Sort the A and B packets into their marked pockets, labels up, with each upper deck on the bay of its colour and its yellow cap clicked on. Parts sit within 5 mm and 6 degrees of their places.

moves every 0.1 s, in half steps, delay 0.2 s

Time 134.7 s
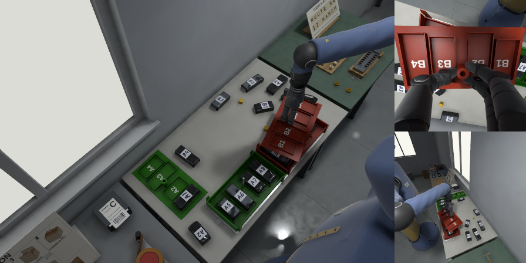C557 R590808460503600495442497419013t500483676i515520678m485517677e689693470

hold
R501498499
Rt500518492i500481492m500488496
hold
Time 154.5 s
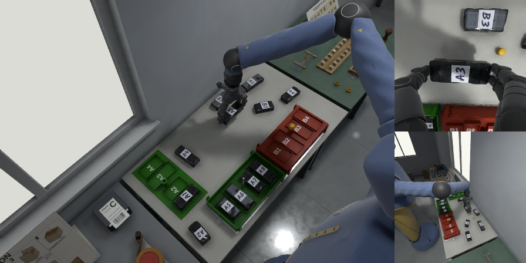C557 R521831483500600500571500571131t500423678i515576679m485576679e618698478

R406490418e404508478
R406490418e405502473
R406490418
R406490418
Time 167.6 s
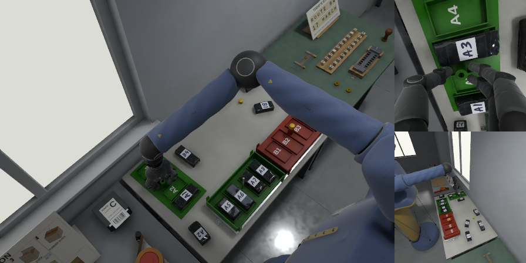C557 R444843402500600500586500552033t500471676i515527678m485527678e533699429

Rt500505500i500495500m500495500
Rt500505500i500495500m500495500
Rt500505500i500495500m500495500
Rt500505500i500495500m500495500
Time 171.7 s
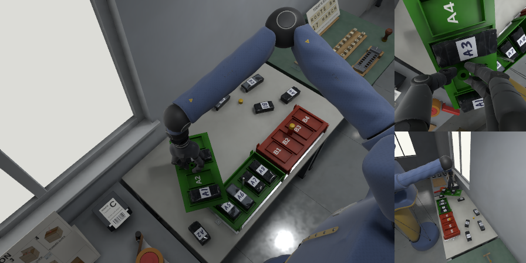C557 R483803400510599495598490482011t500483676i515518678m485516678e565677453

R583502493500544497500e569524547
R583502493500544497500e571528545
R582502494500544497500e574522542
R583506493497544497500t500517493i500482492m500484493e575522538
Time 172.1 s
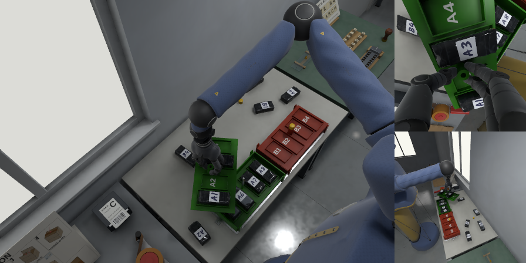C557 R502804399507599491586489450011t500484676i515518678m485516678e581682464

R585508491497546497500e581522538
R582510494499544499500e579526534
R575514493500540497500e571528531
R562516494500534497500e558524524
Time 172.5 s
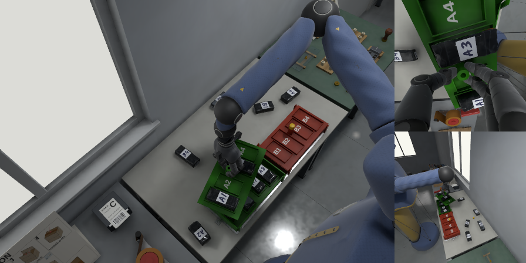C557 R518806398505599489567489426011t500483676i515518678m485516678e594685470

R540518494499522499500e537524514
R518516496499510499500e521520510
R506506497e510512504
Re508504503
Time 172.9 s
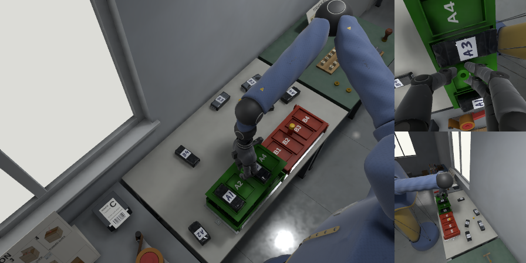C557 R532810397502599488546489412011t500483676i515518678m485516678e605690475

R500494497499500499500
hold
hold
R500498497
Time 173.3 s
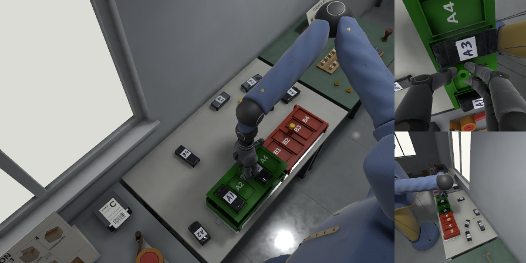C557 R532811397502599488545488411011t500483676i515518678m485516678e606692475

R499502496497498500500
R499506496
R500506497
R500506497
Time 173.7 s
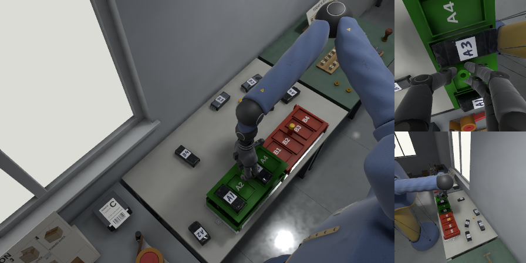C557 R532812397502599487545487412011t500483676i515518678m485516678e606693475

R499506496
R499506496
R500504497
R500502497
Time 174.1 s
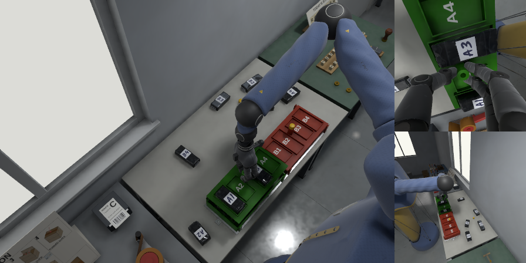C557 R532815397502599486545487412011t500483676i515518678m485516678e606695475

hold
hold
hold
R500506497
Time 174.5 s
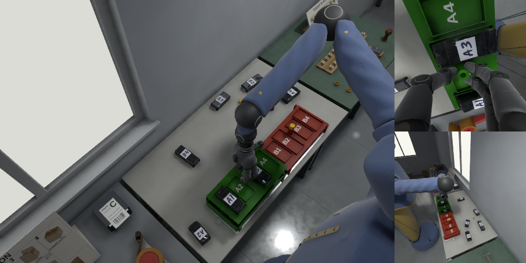C557 R532816397502599486545487412011t500483676i515518678m485516678e605696475

R500520497e503514503
R500532497500502500500e500522503
R500538497e496530501
R500540497e496532501
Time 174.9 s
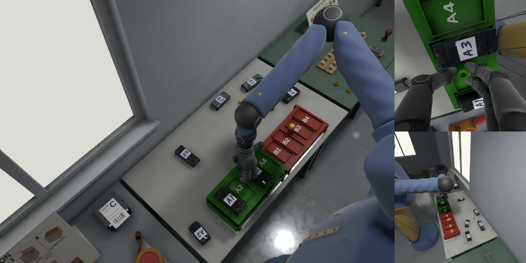C557 R532820397502599486545487412011t500483676i515518678m485516678e604699475

R500536497
R500526497
R500514497501500501500t500512496i500486495m500488495
R500504497t500504498i500495498m500496498
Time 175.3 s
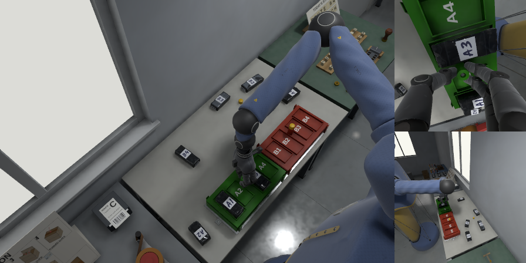C557 R532828397502599487545487411011t500483676i515518678m485516678e603704476

Rt500499500i500501500m500501500
Rt500498500i500502500m500502500
Rt500497500i500503500m500503500
Rt500497500i500504500m500504500
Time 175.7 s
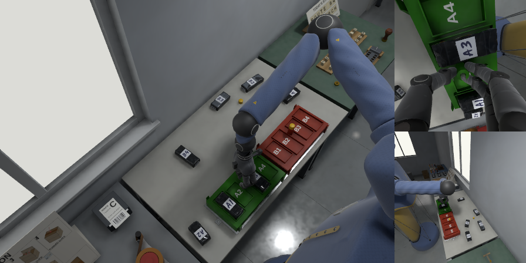C557 R532831397502599487545488411015t500481676i515519678m485517678e603705476

Rt500491500i500509500m500511500
Ri500507500m500509500
Ri500504500m500506500
hold
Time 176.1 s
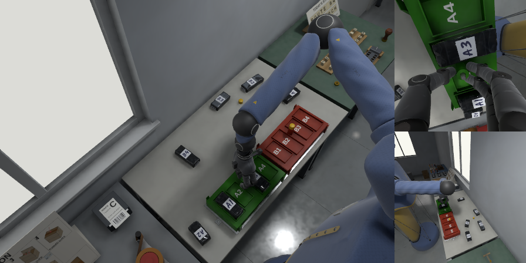C557 R532831397502599487545488411028t500475676i515526679m485524678e603705476

hold
hold
R500484497
R501468499
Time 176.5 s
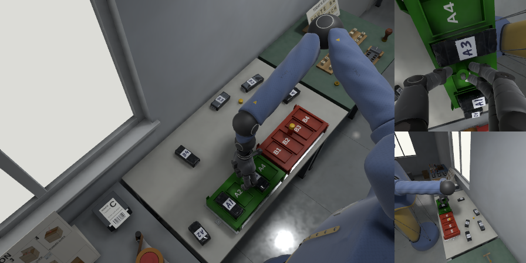C557 R532831397502599487545488411034t500471676i515528679m485528678e603705476

R500450508
R501438521501502499500
R503438540e541454504
R504452555503502500500e552460507
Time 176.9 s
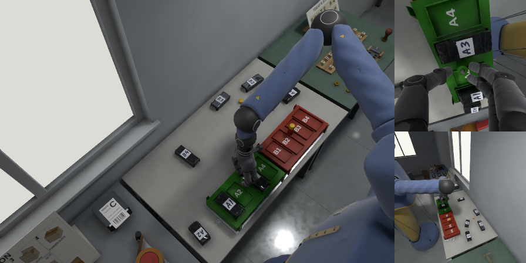C557 R532821400502599487544488411034t500471676i515528679m485528678e606699476

R504466578503504500500e564474510
R504480595503506500500e565484508
R506496610503506500500
R507506617506504500500
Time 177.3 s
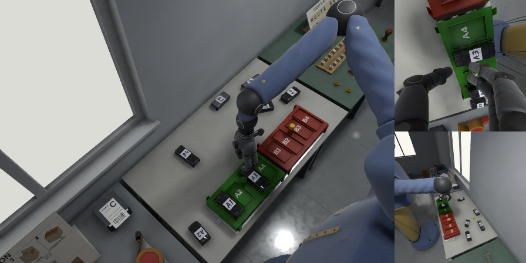C557 R534813416501599489542489410034t500471676i515528679m485528678e619692478

R507516617506504500500
R507522615506506500500
R507524615506506500500e535510504
R506522613507506501500e531506503
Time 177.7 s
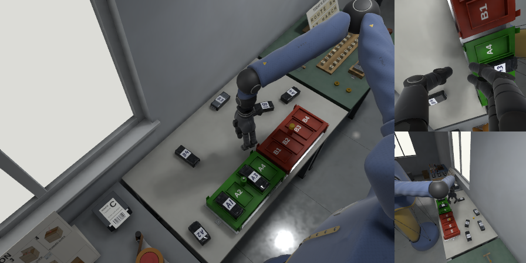C557 R535816440501600491539491408034t500471676i515528679m485528678e629693479

R506522613507506501500e525510503
R507524615506506500500
R507524617506506500500
R506524616506504500500
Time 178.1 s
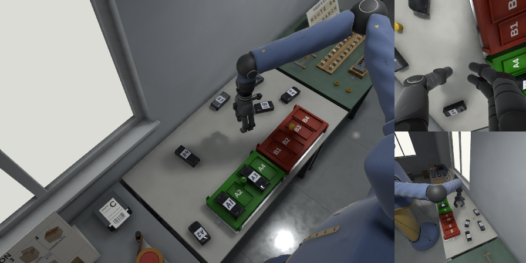C557 R537822466500600493535494406034t500471676i515528679m485528678e635695480

R507524615507504501500
R506526613507506501500e490514501
R506528613508506500500
R503530610507506499500
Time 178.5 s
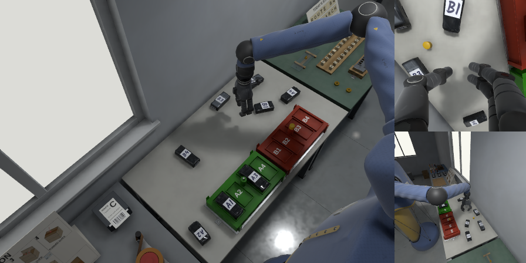C557 R539829495500600496530496405034t500471676i515528679m485528678e637699480

R504534595506504500500
R503534574504504501500
R502528544504502501500
R499520516
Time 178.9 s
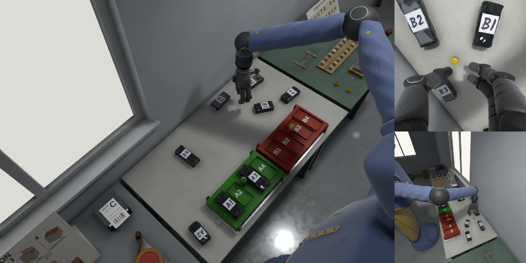C557 R541837517500600498527498404034t500471676i515528679m485528678e632704481

R499508499
R499500496
hold
hold
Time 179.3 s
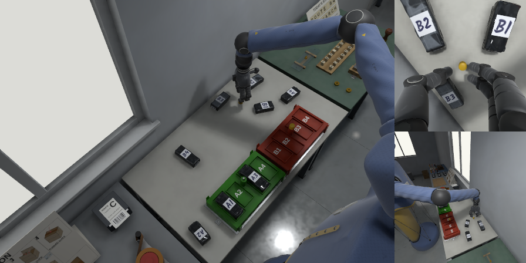C557 R541840520500600499527499404034t500471676i515528679m485528678e631706481

hold
hold
hold
R499494499
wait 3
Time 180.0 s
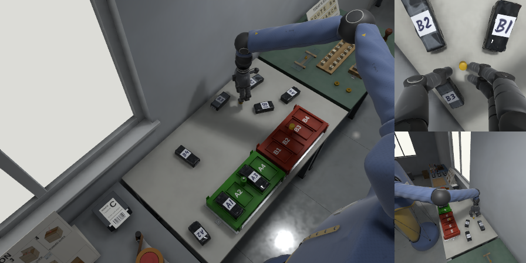C557 R541840520500600500527500404034t500471676i515528679m485528678e631706481

R500504494
R500514492
R501522490
R501526493503502500500
R500526494
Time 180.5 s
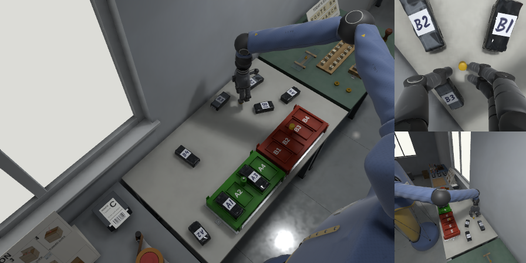C557 R541841519500600500527500404034t500471676i515528679m485528678e630707481

R501522496500500500500t500504500i500495499m500495499e489516500
R500516497i500494499m500494499e489512500
R500510497t500504500i500494500m500495500
R500504497t500504500i500495500m500496500
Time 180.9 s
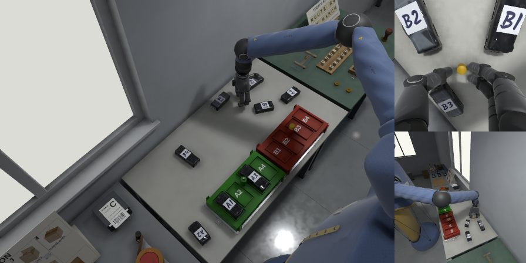C557 R541848518500600500526500404033t500472676i515527678m485527678e629710481

R500500497t500504500i500495500m500496500
Rt500504500i500495500m500495500
R499498496t500504500i500495500m500496500
R499490493t500504500i500495500m500496500
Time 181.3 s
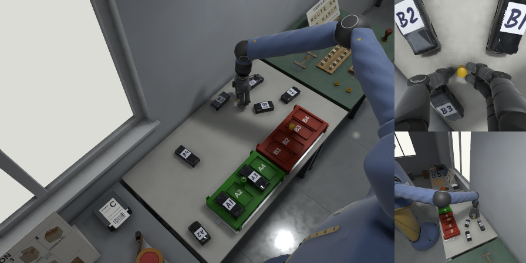C557 R541850519500600500526500404020t500478676i515520678m485520678e629711481

R499480484t500499500i500499500m500495500
R498472462500498500500t500499500
R497468435500496500500t500504499i500496499m500498500
R496466408500494500500t500513496i500491497m500495498
